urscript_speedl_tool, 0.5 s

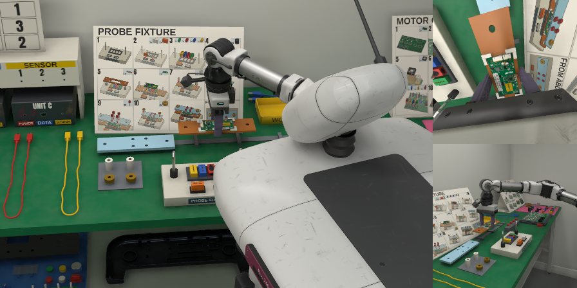R 36 1133 1616, 0 100 0, -12 0 99, 57. Camera 1205, 2 60 80, 100 -3 0

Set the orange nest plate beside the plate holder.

speedl(in_tool([0.001, 0.005, 0.065, 0.00, 0.00, 0.00]), a=5)
rq_move(140)
